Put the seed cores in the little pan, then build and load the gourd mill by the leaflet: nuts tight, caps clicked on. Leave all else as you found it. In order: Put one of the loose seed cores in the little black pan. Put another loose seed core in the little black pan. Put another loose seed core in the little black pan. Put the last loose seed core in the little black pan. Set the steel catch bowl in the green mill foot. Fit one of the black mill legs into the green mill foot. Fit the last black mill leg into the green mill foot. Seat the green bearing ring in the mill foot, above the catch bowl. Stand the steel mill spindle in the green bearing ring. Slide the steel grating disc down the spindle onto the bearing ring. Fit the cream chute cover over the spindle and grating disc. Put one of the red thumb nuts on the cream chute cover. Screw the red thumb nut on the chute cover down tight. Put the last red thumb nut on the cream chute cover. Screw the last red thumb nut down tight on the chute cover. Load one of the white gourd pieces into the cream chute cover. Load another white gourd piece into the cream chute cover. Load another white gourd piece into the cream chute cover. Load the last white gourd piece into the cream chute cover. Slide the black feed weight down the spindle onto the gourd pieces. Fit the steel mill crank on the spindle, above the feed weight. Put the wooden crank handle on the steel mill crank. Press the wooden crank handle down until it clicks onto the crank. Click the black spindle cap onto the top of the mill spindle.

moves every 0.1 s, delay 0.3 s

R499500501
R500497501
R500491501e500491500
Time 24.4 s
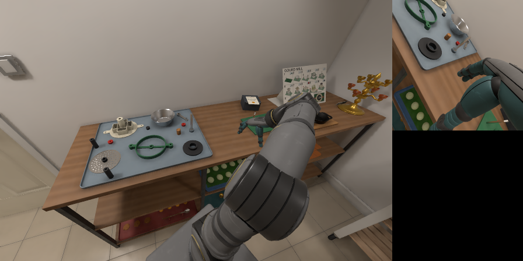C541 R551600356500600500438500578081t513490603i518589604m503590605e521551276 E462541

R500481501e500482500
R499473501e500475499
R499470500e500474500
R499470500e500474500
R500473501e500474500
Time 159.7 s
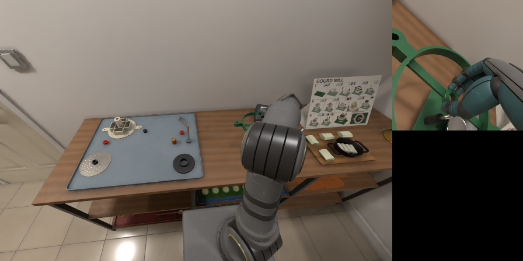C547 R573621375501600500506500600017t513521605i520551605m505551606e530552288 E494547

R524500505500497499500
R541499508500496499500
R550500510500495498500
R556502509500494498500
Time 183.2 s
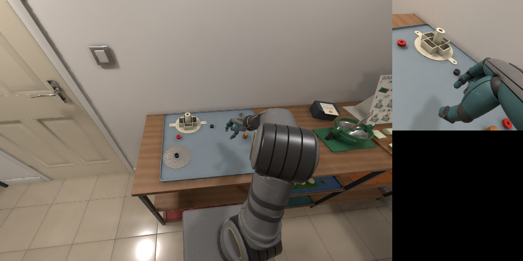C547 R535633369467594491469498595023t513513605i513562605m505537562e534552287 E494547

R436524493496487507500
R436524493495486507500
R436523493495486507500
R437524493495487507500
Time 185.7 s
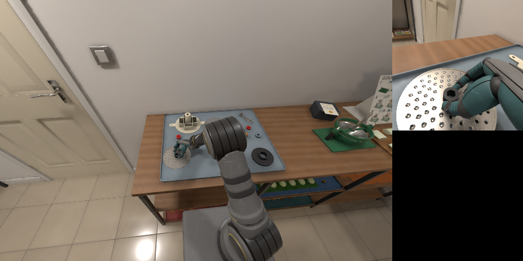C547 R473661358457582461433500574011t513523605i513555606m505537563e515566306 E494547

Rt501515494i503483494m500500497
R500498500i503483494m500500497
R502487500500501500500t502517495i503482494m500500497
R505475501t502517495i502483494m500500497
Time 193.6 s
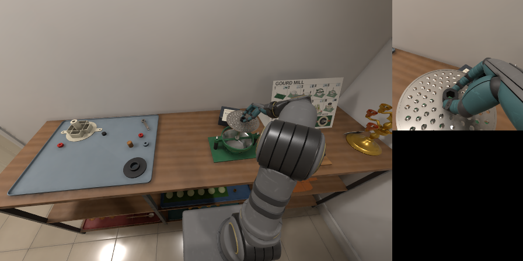C547 R552611373441581498496499600008t513524604i513552605m506538553e538552289 E494547

R501508500e497502505
R501510500
R500508500
hold
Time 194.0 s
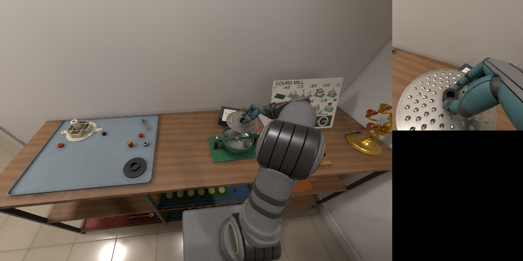C547 R552613373441581498496499600008t513524604i513552605m506538553e538553289 E494547

hold
hold
R500513500
R500526500
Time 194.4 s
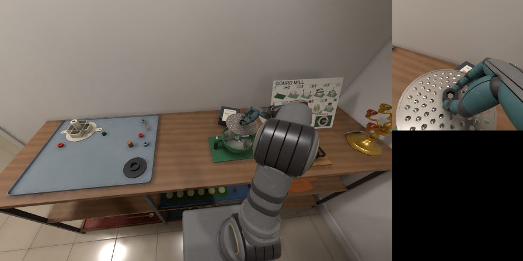C547 R552615373441581498496499600008t513524604i513552605m506538553e537553291 E494547

R500538501
R500542501
R501543500
R501542500
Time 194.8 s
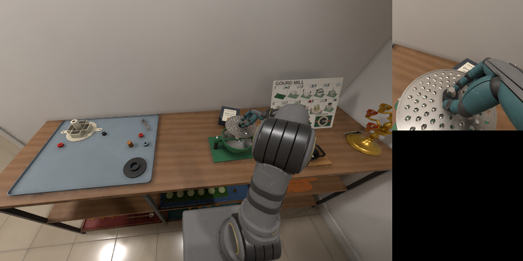C547 R552621373441581498496499600008t513524604i513552605m506538553e537554292 E494547

R501534500
R500526500
R500515500
hold
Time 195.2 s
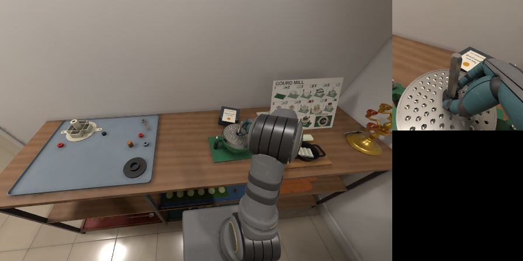C547 R552636373441581498496499600008t513524605i513552605m506538553e538557299 E494547

hold
hold
R500500500t501509498i502492498
R500499500t499500500i500499500
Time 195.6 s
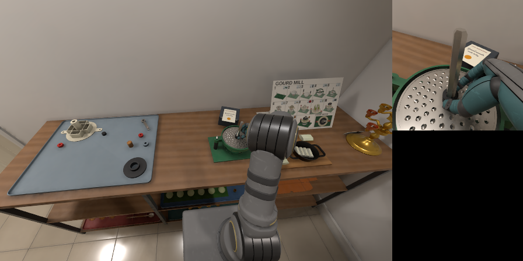C547 R552641373441581498496499600008t513524605i513553605m506538553e538560303 E494547

Rt500499500i500501500
Rt500498500i499501500
Ri500502500
Rt500498500i500502500
Rt500493500i500509500m500499504
Rt500494500i500507500m500500505
Rm500500505
Rm500500505
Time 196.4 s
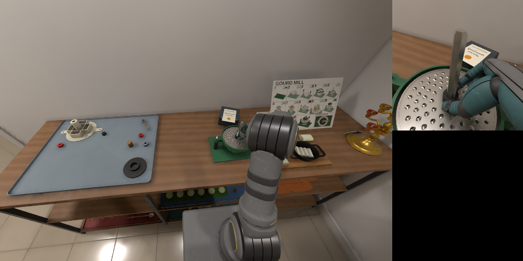C547 R552640373441581498496499600012t513522605i513556606m506538553e538560302 E494547

Rm500500504
R503496501m500499504
R510486501
R518473501
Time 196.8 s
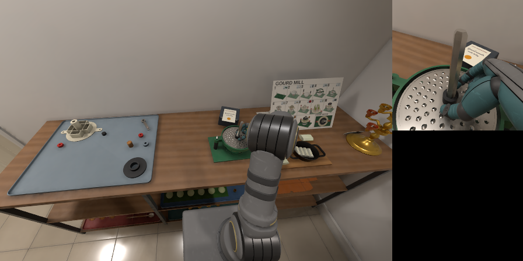C547 R552640373441581498496499600021t513516605i513562606m506537558e538560302 E494547

R523461501
R521451502500499499500e501494490
R513442503
R500438505500498497500
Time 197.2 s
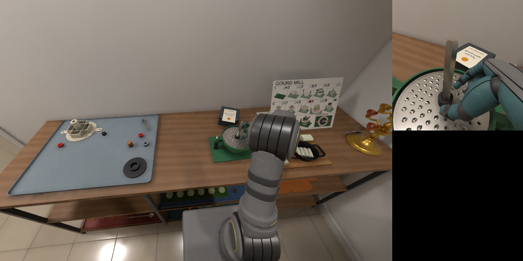C547 R555637373441581498496499600021t513516605i513563606m506536562e539559301 E494547

R486441511501496494500
R474452518501493490500
R462475527501490486500
R456500531502489484500
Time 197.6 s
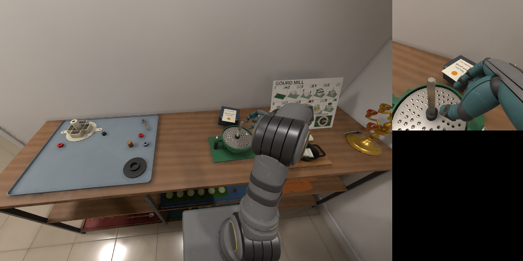C547 R560618374443582498495500600021t513516605i513563606m506536562e539556297 E494547

R458527530503490485500
R466543524503492487500
R475549517502494491500
R483542512501495493500
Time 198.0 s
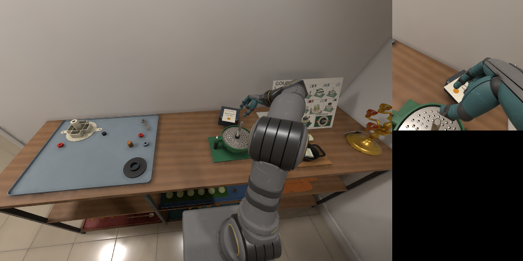C547 R549607382456590494485500599021t513516605i513563606m506536562e535555294 E494547

R490526506
hold
hold
R501500500
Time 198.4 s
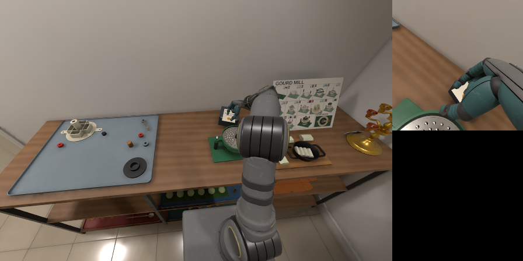C547 R540622389468595493477500597021t513516605i513563606m506536562e531558299 E494547

hold
hold
B500504500
B500510500
B500518500
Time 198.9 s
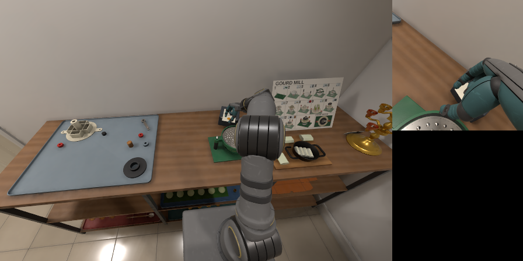C547 R539625389470595492475500597021t513516605i513563606m506536562e531558300 E494547

B500524500
B500531500
B500537500
B500543500
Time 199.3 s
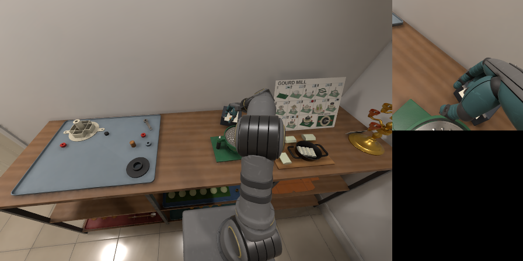C547 R539625389470595492475500597021t513516605i513563606m506536562e531558301 E494547

B500548500
B501553500
B501558500
B500562500
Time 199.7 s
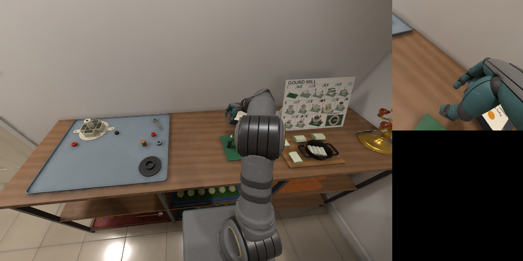C547 R539625389470595492475500597021t513516605i513563606m506536562e533558301 E494547

B500566500
B500569499
B500572499
B500574500
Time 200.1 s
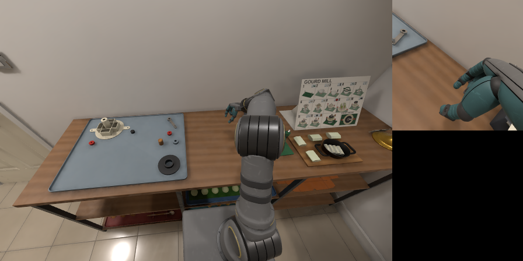C547 R539625389470595492475500597021t513516605i513563606m506536562e534558301 E494547

B501576500
B501577500
B500577500
B500576500
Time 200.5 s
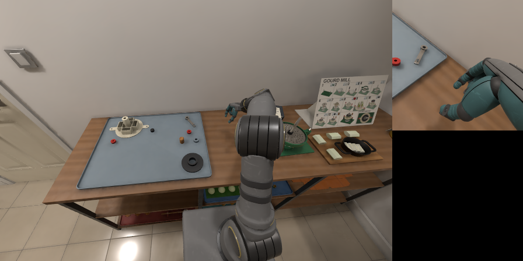C547 R539625389470595492476500597021t513516605i513563606m506536562e535558301 E494547

B500575500
B501573500
B501571500
B500569500
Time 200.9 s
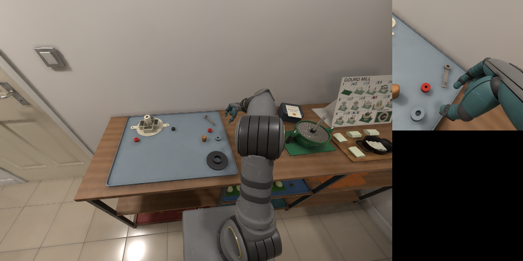C547 R539625389470595493476500597021t513516605i513563606m506536562e535558301 E494547

B500565500
B500561500
B500557500
B500552499
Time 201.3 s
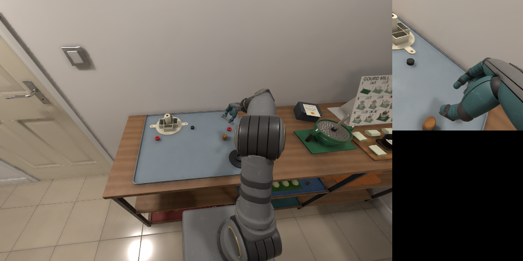C547 R539625389470595492476500597021t513516605i513563606m506536562e534558301 E494547

B500547499
B500541500
B500535500
B501528500
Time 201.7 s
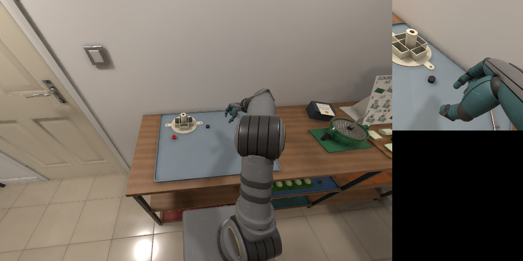C547 R539625389470595493476500597021t513516605i513563606m506536562e533558301 E494547

B501522500
B500516500
B500509500
hold
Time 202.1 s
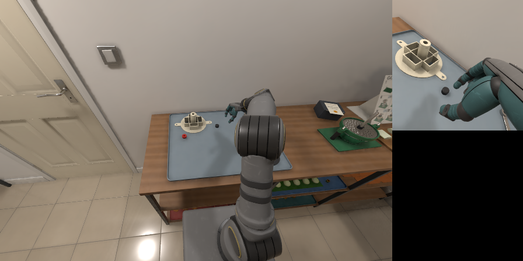C547 R539625389470595493476500597021t513516605i513563606m506536562e532558301 E494547

hold
hold
hold
hold
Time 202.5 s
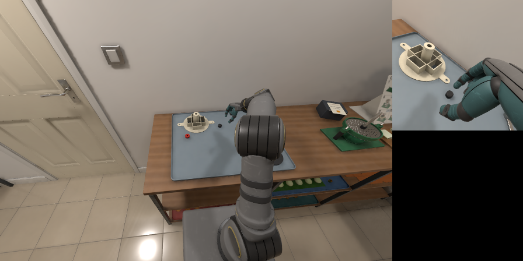C547 R539625389470595492476500597021t513516605i513563606m506536562e531558300 E494547

Rt500498500i500503500m500500503
Rt500490501i502512501m499503517
Rt500481500i504518500m498520535
Rt500477499i505522499m499540538
Rt500482498i505514498m501550526
Ri504509498m502532510
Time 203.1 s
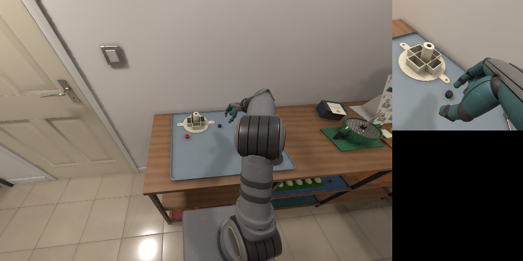C547 R539625389470595492476500597025t513513605i513566606m505536567e531558300 E494547

Rm501520501
hold
hold
hold
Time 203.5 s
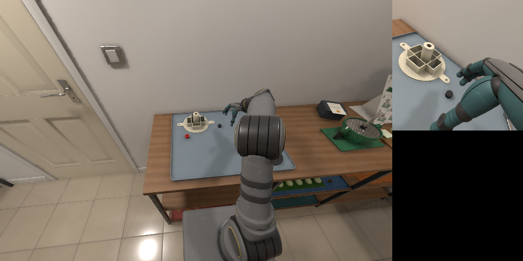C547 R539625389470595492476500597081t513491604i519587605m505582606e531558300 E494547

R490500508501497496500t500506501i500495501m500498500
R479499517503494492500t500512501i500489501m500492500
R465499528505491486500t500516501i500485501m500488500
R457499534506489483500t500513500i500487500m500489500
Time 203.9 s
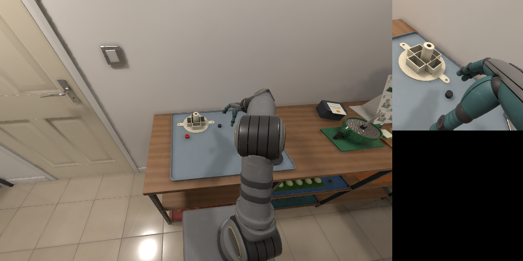C547 R539625389470595492476500597081t513490603i520589604m505590605e531558300 E494547

R451500536507488482500t500505500i500495500m500489500
R448501535508487482500t500504500i500496500m500495500
R447506533508487483500m500495500
R448512531509488484500t500504500i500499500m501500500
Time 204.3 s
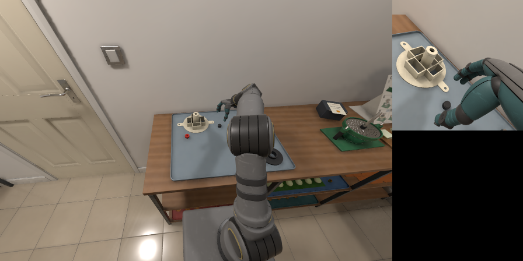C547 R530625397484599495467500594060t513504605i520574605m505579605e526561303 E494547

R450520529509489485500t500509500i500497500m500497500
R452526525509489486500t500501500i500499500m500499500
R458527521508491488500t500498500m500497500
R467525516507493491500t500496500
